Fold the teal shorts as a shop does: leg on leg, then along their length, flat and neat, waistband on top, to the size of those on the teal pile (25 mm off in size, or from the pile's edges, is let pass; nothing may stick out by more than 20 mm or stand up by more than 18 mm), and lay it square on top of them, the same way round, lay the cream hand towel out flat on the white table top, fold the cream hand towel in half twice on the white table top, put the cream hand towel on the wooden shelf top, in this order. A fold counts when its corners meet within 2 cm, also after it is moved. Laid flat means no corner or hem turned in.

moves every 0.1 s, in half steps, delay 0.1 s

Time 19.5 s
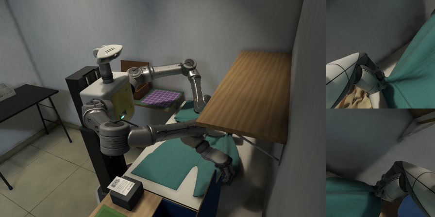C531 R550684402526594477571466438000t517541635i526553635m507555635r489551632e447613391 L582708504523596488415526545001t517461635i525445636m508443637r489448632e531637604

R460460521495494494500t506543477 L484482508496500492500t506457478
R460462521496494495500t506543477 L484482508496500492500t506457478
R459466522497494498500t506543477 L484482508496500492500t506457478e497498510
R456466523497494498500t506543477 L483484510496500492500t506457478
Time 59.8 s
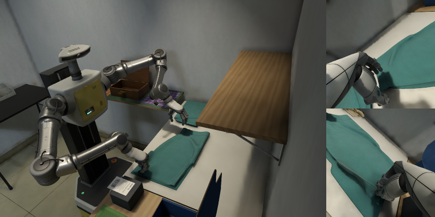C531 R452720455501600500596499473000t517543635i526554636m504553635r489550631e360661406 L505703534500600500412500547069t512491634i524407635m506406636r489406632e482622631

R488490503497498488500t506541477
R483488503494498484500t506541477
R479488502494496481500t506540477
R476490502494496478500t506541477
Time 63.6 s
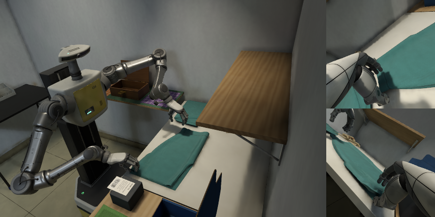C531 R437721457550586493586450488039t514524634i525578635m506579635r489579631e313698422 L505703534500600500412500547069t512491634i524407635m506406636r489406632e482622630

R489498502e491506509
R490498503e495502504
R493498503e496500502
R494498501e497498500
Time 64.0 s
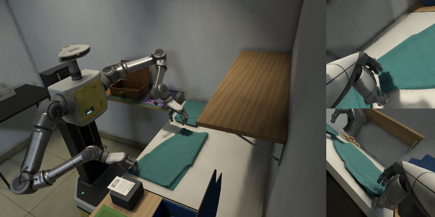C531 R436721457550586493586450488041t514521634i525578635m506579635r489579631e311700423 L505703534500600500412500547069t512491634i524407635m506406636r489406632e482622630

Re498498499
Rt499496500
hold
Rt499497500
hold
R496494502499500504500t500498501
R495488504501500508500
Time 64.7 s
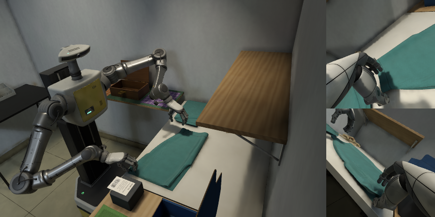C531 R435721457550586493586450488042t514521634i525578635m506579635r489579631e310699424 L505703534500600500412500547069t512491634i524407635m506406636r489406632e482622630

R496480505503502512500t500501500
R498474503503504517500t501503499
R502472501503506520500t501504499
R504470501503506520500
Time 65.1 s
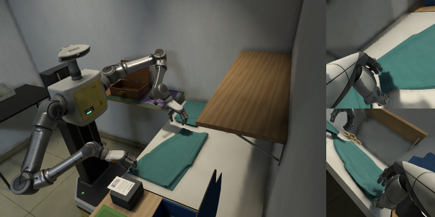C531 R434718457542591494589458486042t514520635i525578635m506579635r489579631e316697420 L505703534500600500412500547069t512491634i524407635m506406636r489406632e482622630

R510468497503506520500
R515468493503506520500
R521470491503508520500e571488487
R525472489504508518500
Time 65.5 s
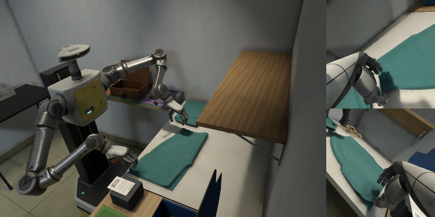C531 R436712457528596494594471481040t514523634i525578635m506579635r489579631e328692415 L505703534500600500412500547069t512491634i524407635m506406636r489406632e482622630

R531472485506508516500
R536474481504508515500
R538476481502508514500
R534480483502508511500
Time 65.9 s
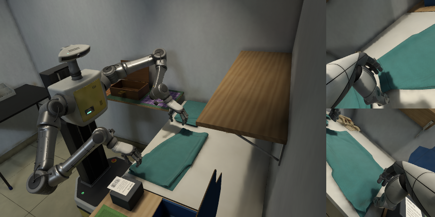C531 R442706453515599496595484474040t514523634i525578635m506579635r489579631e343689414 L505703534500600500412500547069t512491634i524407635m506406636r489406632e482622630

R527484487503506507500e542494503
R520488490502504504500
hold
R501498498
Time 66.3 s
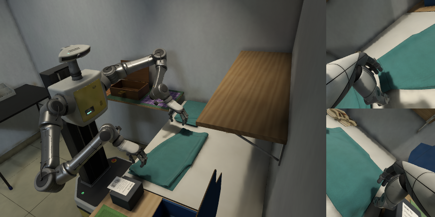C531 R449703450509600498595491470040t514523634i525578635m506579635r489579631e352686414 L505703534500600500412500547069t512491634i524407635m506406636r489406632e482622631

hold
hold
R501488498500502500500t499496500i500504500m500504500r500504500
R504476495500504500500t499493500i500508500m500507500r500507500
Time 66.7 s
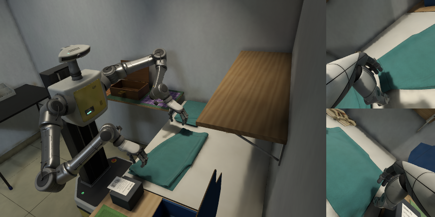C531 R449703450509600498595491469040t514523634i525578635m506579635r489579631e352686414 L505703534500600500412500547069t512491634i524407635m506406636r489406632e482622631

R507460493498508499500t498490500i500511500m500510500r500510500
R510448490498510499500t498489500i500511500m500511500r500511500
R511436488500512500500i500508500m500508500r500508500e540470496
R512430487500514500500t499495500r500505500
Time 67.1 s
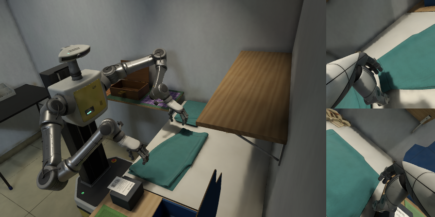C531 R451694448509600497593491463063t512511634i525591635m506591635r489591631e357682412 L505703534500600500412500547069t512491634i524407635m506406636r489406632e482622631

R512434487500512500500e539450491
R511442488499510502500e529440484
R507456490500508500500e521456491
R505468494500506500500e515474496
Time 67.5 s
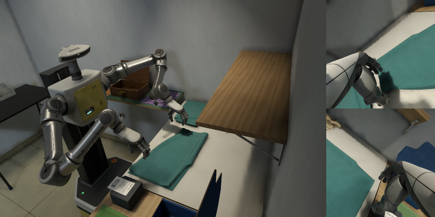C531 R454681445508600496589491456069t512508634i525594635m506593635r489594631e364672410 L505703534500600500412500547069t512491634i524407635m506406636r489406632e482622631

R502482497500504500500
hold
hold
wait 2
R498500506503498500500
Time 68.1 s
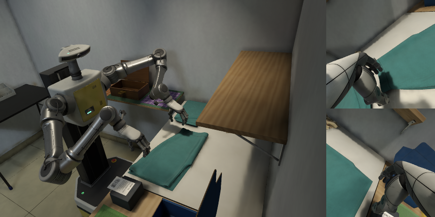C531 R455678444508600496588491453069t512508634i525594635m506593635r489594631e366668410 L505703534500600500412500547069t512491634i524407635m506406636r489406632e482622631

R501504516507498497500e500504500
R506506526514498495500e500504500
R510506537522496494500e499504502
R512508548529494494500e497504500
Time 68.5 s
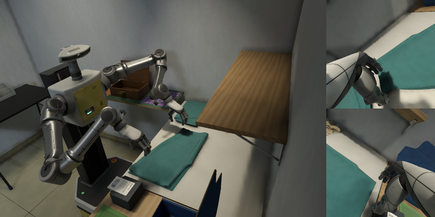C531 R456679448510599503589493454069t512508634i525594635m506593635r489594631e366668410 L505703534500600500412500547069t512491634i524407635m506406636r489406632e482622631

R511508557535494493500e496508502
R511506567543496492500e494510501
R511500577553496491500e493512503
R509494583562498496500e493514503
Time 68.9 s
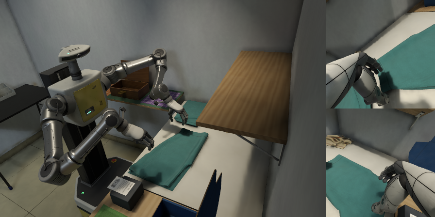C531 R459681463514594531590501457069t512508634i525594635m506593635r489594631e366669410 L505703534500600500412500547069t512491634i524407635m506406636r489406632e482622631

R510484586571502497500e493512503
R510472586580508498500e492512501
R511458577589512503500e489514502
R515444565596516507500e490516503
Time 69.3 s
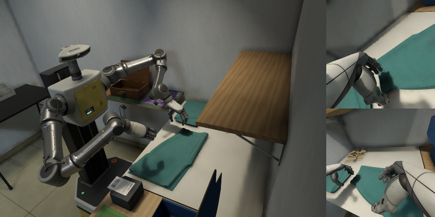C531 R461675482517565574589523460069t512508634i525594635m506593635r489594631e364671410 L505703534500600500412500547069t512491634i524407635m506406636r489406632e482622631

R523432546604522513500e489520505
R531424522612528519500e489518505
R541422490618532524500e488518503
R549426459626536534500e488518503
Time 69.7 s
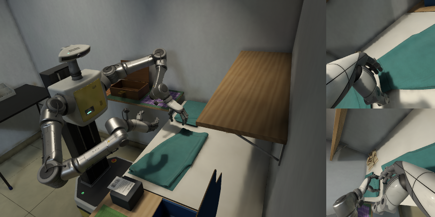C531 R468658491528499596578558477069t512508634i525594635m506593635r489594631e362673410 L505703534500600500412500547069t512491634i524407635m506406636r489406632e482622631

R550434437632536546500e489512502
R540448438631528557500e493504500
R530464448628516565500e497498498
R525482459626508571500e501490496
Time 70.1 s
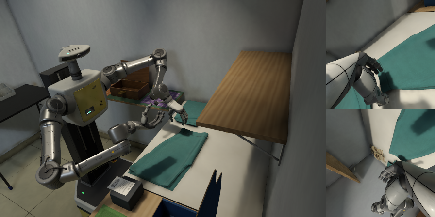C531 R479643478560441554550581532069t512508634i525594635m506593635r489594631e360674410 L505703534500600500412500547069t512491634i524407635m506406636r489406632e482622631

R523502465625506576500e499488494
R523526468624506582500
R520550472621506585500
R515570479619510588500
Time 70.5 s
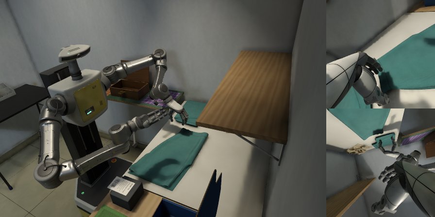C531 R486647468593464501514539591069t512508634i525594635m506593635r489594631e360670408 L505703534500600500412500547069t512491634i524407635m506406636r489406632e482622631

R508588486617514591500
R497602498614516595500
R487610508611524599500e506476495
R484602516601532600500e520468497
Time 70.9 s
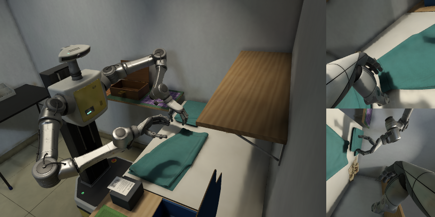C531 R487670465592538490524466591069t512508634i525594635m506593635r489594631e359666407 L505703534500600500412500547069t512491634i524407635m506406636r489406632e482622631

R486582522583542594500e538450498
R495556521562550582500e555438503
R499534514546554570500e561432507
R498520506534558562500e559432510
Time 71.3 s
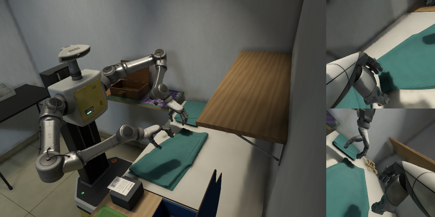C531 R484689469547588504576457548069t512508634i525594635m506593635r489594631e366658407 L505703534500600500412500547069t512491634i524407635m506406636r489406632e482622631

R494512498526562553500e558432515
R490508493519564546500e548434515
R488502486513564537500e547434517
R486496482508564530500e542438518 Le501500496
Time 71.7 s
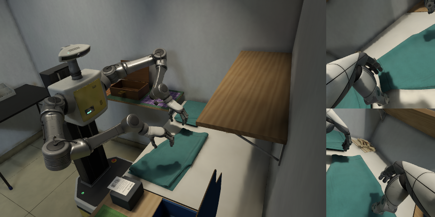C531 R481692469514599509599486501069t512508634i525594635m506593635r489594631e377644409 L505703534500600500412500547069t512491634i524407635m506406636r489406632e482622630

R484492478504562525500e536440519
R483484476500558517500e534440522
R483486473498554513500e528450520
R483482473496550509500e526456521
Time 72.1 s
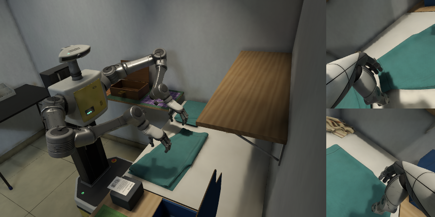C531 R478691463501600508590502456069t512508634i525594635m506593635r489594631e384631413 L505703534500600500412500547069t512491634i524407635m506406636r489406632e482622630

R484480474493544507500e523460519
R485482477492538504500e518468516
R487482481492534501500e515472513
R487484483493528500500e516474516
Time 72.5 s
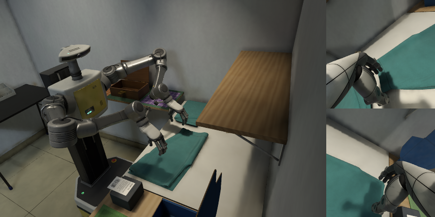C531 R474688457499600504571503430069t512508634i525594635m506593635r489594631e387622416 L505703534500600500412500547069t512491634i524407635m506406636r489406632e482621630

R491484486494520501500
R493488490496512499500
R495492496497506500500
hold
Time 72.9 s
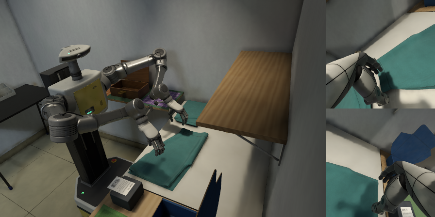C531 R473685455500600500561500421069t512508634i525594635m506593635r489594631e389617418 L505703534500600500412500547069t512491634i524407635m506406636r489406632e482622630

R498498499500502500500
hold
hold
L500498497500506500500
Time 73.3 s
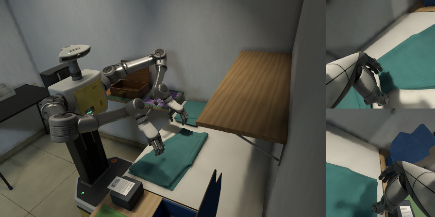C531 R473685454500600500560500420069t512508634i525594635m506593635r489594631e389617418 L505703534500600500412500547069t512491634i524407635m506406636r489406632e482622630

R499500502498502499500 L502498494500512500500
R498500503498504499500 L504498488498518499500
R498502503500506500500 L506498485498524499500
R498504503500508500500 L507500483500528500500
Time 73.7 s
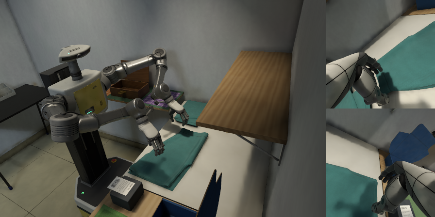C531 R473685455500600500558500419069t512508634i525594635m506593635r489594631e390617419 L506703532500600500417500556069t512491634i524407635m506406636r489406632e482622631

R499506502500508500500 L508500481500532500500
R499508502498508499500 L510500480498534499500
R499510502498508499500 L510500480497532500500
R499514502500508500500 L508502481497530500500e504490481
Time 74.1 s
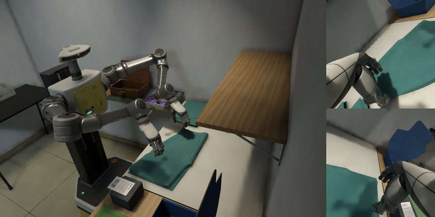C531 R473687455500600499553499415069t512508634i525594635m506593635r489594631e392618420 L508703528500600500432500574069t512491634i524407635m506406636r489406632e482621630

R498516503500508500500 L508504481498530499500
R498518503498506499500 L508504481500530500500
R499520502498506499500e511512505 L507506483500528500500
R499522502500506500500e511512505 L507506483498526499500
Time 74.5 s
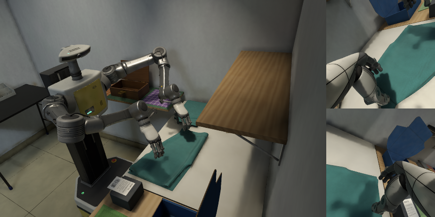C531 R473691456501600498549498413069t512508634i525594635m506593635r489594631e394621421 L511705524500600499451501587069t512491634i524407635m506406636r489406632e482618627

R498522503500506500500e511514505 L507506483498526499500
R498524503e511518505 L509506484500524500500
R499526502500504500500e511520505 L507508483500522500500
R500526500501506498500e509520504 L507508483500522500500
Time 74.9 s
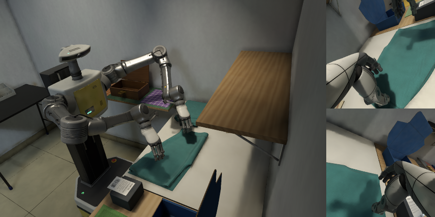C531 R473696456500600498546499411069t512508634i525594635m506593635r489594631e396623422 L513707520500600499468501595069t512491634i524407635m506406636r489406632e483615621

R499528502 L508510486500522500500e503474445
R498528503498502499500 L508508486500520497500e504492456
R498530503498502499500 L506510485500520497500e507510466
R499530502500502500500 L508512486501520498500e511530478
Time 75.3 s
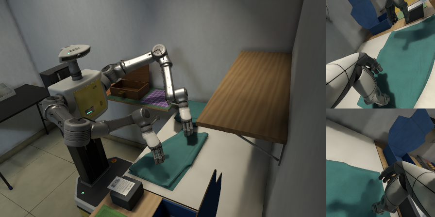C531 R474703457501600498543498410069t512508634i525594635m506593635r489594631e398627423 L515709517500600498483502599069t512491634i524407635m506406636r489406632e484610611

R499532502500502500500 L505514486502518501500e513546485
R499534502500502500500 L505516486500518500500
R499532502 L505516486500518500500
R499534502 L505520489500516500500
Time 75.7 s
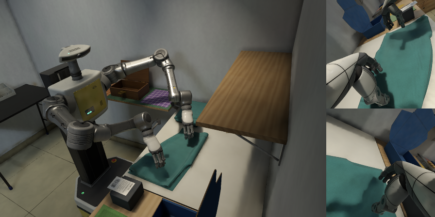C531 R474710457501600498542498409069t512508634i525594635m506593635r489594631e399632424 L517713514500600498497502600069t512491634i524407635m506406636r489406632e486617609

R499540502 L504526488500514500500
R499542502 L504534488500512500500
R497542500e505524506 L504538491500510500500
R497532500 L502532494498506499500
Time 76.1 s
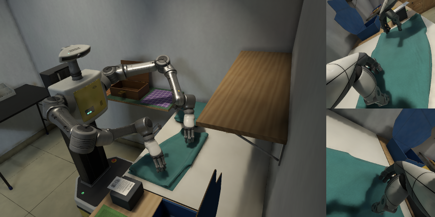C531 R474719457500600498542498409069t512508634i525594635m506593635r489594631e401638424 L519719511499600498507502600069t512491634i524407635m506406636r489406632e488628607

R497522500 L501520498500504497500
L498512499
R497500500
hold
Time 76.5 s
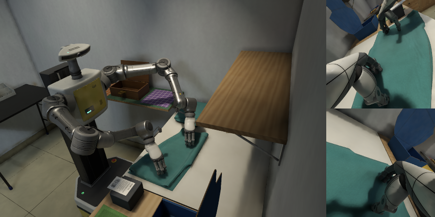C531 R474723457501600498542498409069t512508634i525594635m506593635r489594631e401641425 L519724510500600498510502599069t512492634i524407635m506407636r489406632e488633605

hold
R501500498
R504498498
R505498496
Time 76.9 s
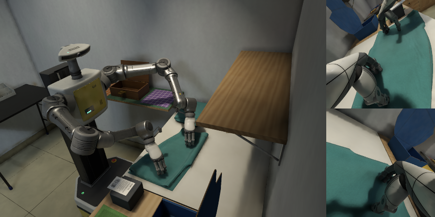C531 R474723457501600498542498409069t512508634i525594635m506593635r489594631e401641425 L519724510500600498510502599069t512492634i524407635m506407636r489406632e488633605

R507498493
R509498494 Li501499501
R508498496
R506498495 Lm500499499
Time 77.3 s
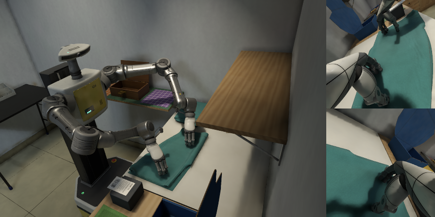C531 R476723456501600498542498409069t512508634i525594635m506593635r489594631e402641426 L519724510500600498510502599069t512492634i525406636m506407636r489406632e488633605

R505500496
hold
Li500500499m500499500
R497498500
hold
Lm500500501
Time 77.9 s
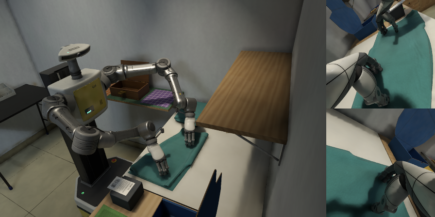C531 R477723455501600498542498409069t512508634i525594635m506593635r489594631e402641426 L519724510500600498510502599070t512492634i525406635m507406635r489406632e488632605

R499502502 L497502500i499500500
R497504500 L497504500
hold
R500502500
R501502498 Lt500499500
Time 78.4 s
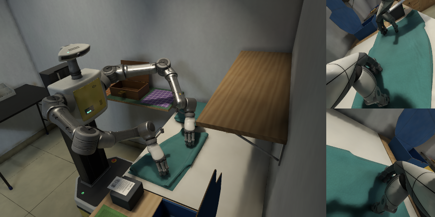C531 R477724455501600498542498409069t512508634i525594635m506594635r489594631e402641426 L519724510500600498510502599070t512492634i524406635m506406635r489406632e488633605

R504502498
R505502496t500501499
R505502496
R505502496m500501500
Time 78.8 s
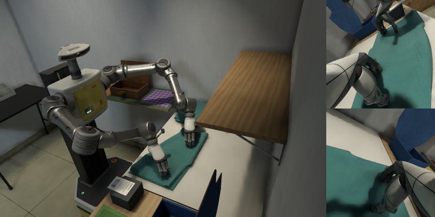C531 R478724455501600498542498409070t512507634i525593635m506593635r489594631e402642426 L519724510500600498510502599070t512492634i524406635m506406635r489406632e488633605

R505500496 Li501500500
R506500495m501502500
Rt500502501
R502500497m501502501
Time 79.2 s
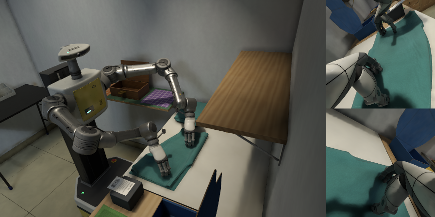C531 R480724454501600498542498409069t512508633i525593635m507593635r489594631e403642427 L519724510500600498510502599070t512492634i525406635m507406635r489406632e488633605

Rm500502501 Li500500501
hold
Lm500499500
hold
Ri500501501 Le499534504
hold
Lt500499500i499500499
Ri500501500
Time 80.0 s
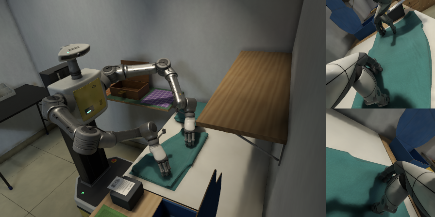C531 R480724454501600498542498409069t512508634i525593636m507594636r489594631e403642427 L519724510500600498510502599070t512492634i525406636m507406635r489406632e488633605

Lm500499501
hold
R501502498i500501499 L500504500
R506502495500498500500 L502504501500496500500
R513502492500494500500m500501500 L506504502500492500500t500499500i501500500
R521502491500490500500 L510502503500490500500
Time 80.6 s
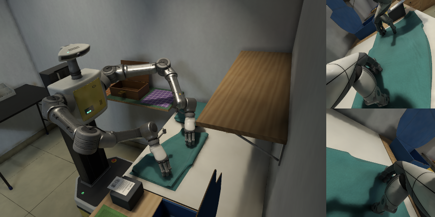C531 R481724454501600498543498410069t512508634i525594635m507594636r489594631e403642427 L520724510500600498508502600069t512492634i524406635m507406636r489406632e488633605

R527502490500488500500e505498506 L513502502500488500500e493610544
R531504488500486497500e507498507 L513502502500486500500m499500500e479694564
R535502489500486497500m500502500 L518504513500484500500
R538504485500486500500 L516504509500484500500
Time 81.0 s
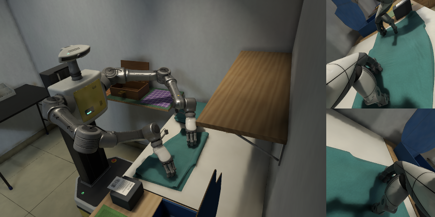C531 R487724452501600498551498414070t512508634i525594635m506594635r489594631e404641427 L522723510499600498500502600069t512491634i525406635m506405636r489406632e487651612

R533504485500488500500 L509502501500486500500
R535502486500488497500 L506502502500486500500
R537502487500486497500t501503500i501500500 L506504505500486500500t500501500m500501499
R535502489501486498500 L506504505500486500500
